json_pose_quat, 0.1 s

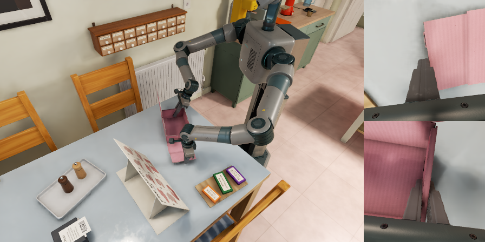R 585 -27 30, 44 -3 -90, -4 -100 1, 9. L 606 376 28, 0 -5 -100, -4 -100 5, 0. Base. Camera 834 1105 1100, -19 -69 -70, -97 24 2
{"right": {"position": [0.585, -0.027, 0.030], "rotation": [0.010, 0.974, -0.016, 0.225], "gripper": 0.009}, "left": {"position": [0.606, 0.376, 0.028], "rotation": [0.025, 1.000, -0.018, -0.001], "gripper": 0.000}, "base": [0.000, 0.000, 0.000]}

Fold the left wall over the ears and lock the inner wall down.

{"right": {"position": [0.584, -0.026, 0.026], "rotation": [0.014, 0.975, -0.015, 0.222], "gripper": 0.000}, "left": {"position": [0.605, 0.360, 0.061], "rotation": [0.109, 0.994, -0.018, -0.001]}}
